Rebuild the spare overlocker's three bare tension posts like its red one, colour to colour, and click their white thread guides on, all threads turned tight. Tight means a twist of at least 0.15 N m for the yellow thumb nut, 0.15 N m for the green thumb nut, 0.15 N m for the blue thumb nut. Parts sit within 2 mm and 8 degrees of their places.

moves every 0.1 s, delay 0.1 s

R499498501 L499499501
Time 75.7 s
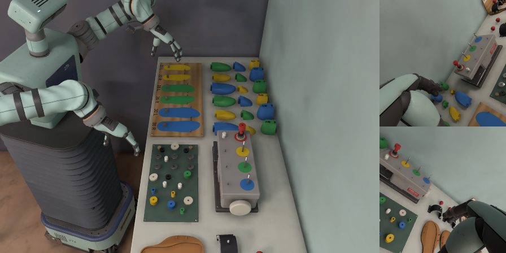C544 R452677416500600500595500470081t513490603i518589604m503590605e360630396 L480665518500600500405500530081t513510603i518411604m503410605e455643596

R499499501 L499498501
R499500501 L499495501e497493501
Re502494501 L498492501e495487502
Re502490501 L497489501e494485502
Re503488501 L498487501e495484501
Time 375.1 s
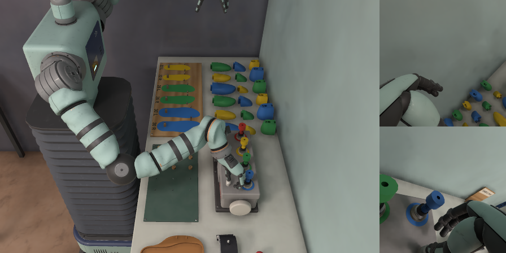C544 R537719417499600500570501428019t512523605i520555605m505555605e452686404 L521630538500600500400500502081t513510603i518411604m503410605e464600605

R493494505
R491496507t501500499
R492500508t501499499
R495505505
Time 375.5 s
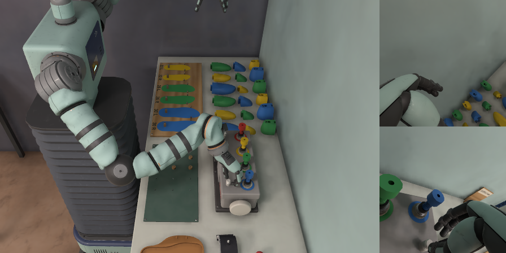C544 R534718420500600500570500428018t512524605i520555605m505555605e451688404 L520630539500600500400500502081t513510603i518411604m503410605e464600605

R498508502
R499509500
R499508500
R499504500
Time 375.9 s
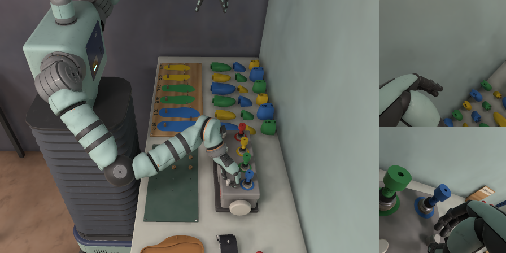C544 R534723420500600500570500428019t512523604i520555605m505555605e450689405 L521630539500600500400500502081t513510603i518411604m503410605e464600605

hold
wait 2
Rt500502500i500497500m500497500
Rt500505500i500495500m500495500
Ri500494500m500494500
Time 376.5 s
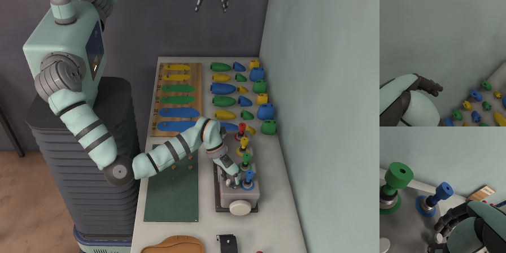C544 R534723420500600500570500428017t512524604i520554605m505554606e450689405 L521630539500600500400500502081t513510603i518411604m503410605e464600605

Rt500504500i500494500m500494500
Rt500499500i500494500m500494500
Ri500494500m500494500
Ri500495500m500499499
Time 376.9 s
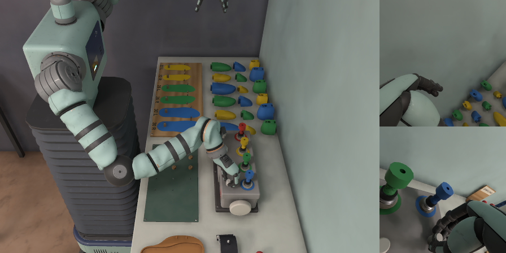C544 R534723420500600500570500428009t512526605i521547606m505548606e450689405 L521630539500600500400500502081t513510603i518411604m503410605e464600605

Rt501506499i499498499m500497498
Rt501510498i498498498m500497498
Rt501508498i499499498
Rt500505499
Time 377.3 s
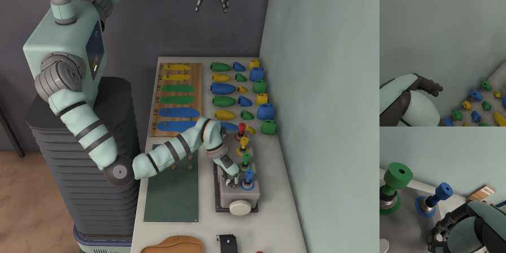C544 R534723420500600500570500428007t513527605i520546606m506547606e450689405 L521630539500600500400500502081t513510603i518411604m503410605e464600605

R498497501
R499496501
Ri499497499
Rt500506498
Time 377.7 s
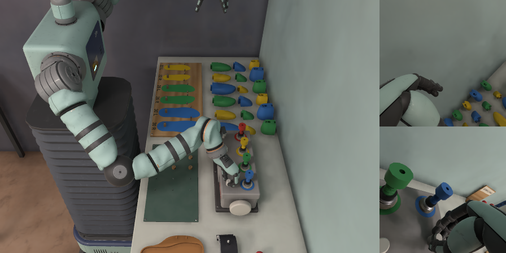C544 R534723420500600500570500428007t512527605i520546605m506547606e450689405 L521630538500600500400500502081t513510603i518411604m503410605e464600605

hold
Rt500507498m499496498
Rt500505498m500497498
R499498500t500502500i500499500m500499500
R498499500t500499500i500501500m500501500
Rt500499500i500502500m500502500
R499499501t500498500i500502500m500503500
Rt500497500i500503500m500503500
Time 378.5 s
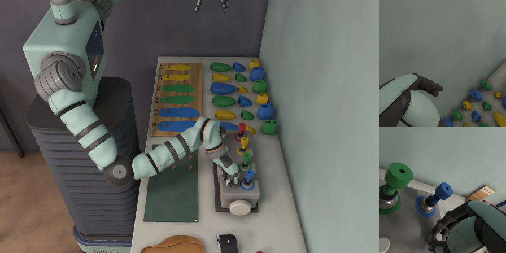C544 R534723420500600500570500428009t512526605i520548605m505549606e450689405 L521630539500600500400500502081t513510603i518411604m503410605e464600605

R499498500t500494500i500507500m500508500
R499497500t500490500i500512500m500513500
R499494500t500486500i500516500m500516500
R499484500t500483500i500518500m500517500
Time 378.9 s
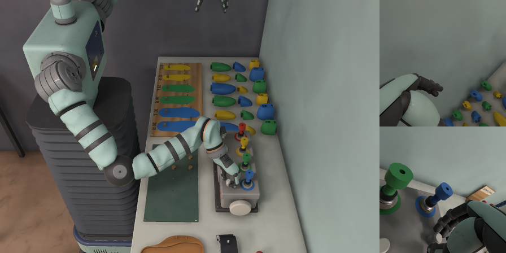C544 R534722420500600500570500428026t512519605i520557605m506559606e450689405 L521630539500600500400500502081t513510603i518411604m503410605e464600605

R498472500t501485500i500516500m500515500
R497458501t501491500m500509499e509491499
R492449501e510490499
R477455501e499499499
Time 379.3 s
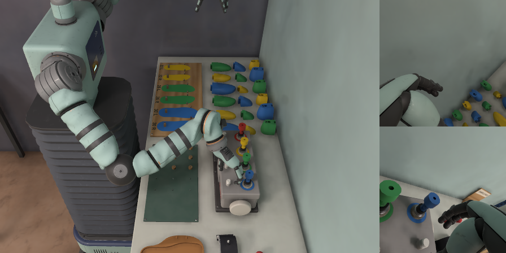C544 R533708420500600500570500428059t513503605i520574605m506575605e453686404 L521630539500600500400500502081t513510603i518411604m503410605e464600605

R461467501e487511499
R449482500e477518497
R446494500e471510485
R455498500e475492472
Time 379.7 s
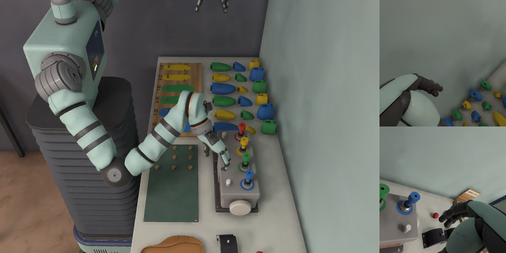C544 R516697421501600500570499428060t513503605i520575605m506575605e443691401 L521630539500600500400500502081t513510603i518411604m503410605e464600605

R467499500e483480469
R482501500e491484480
R494501500e498493492
Re501498498
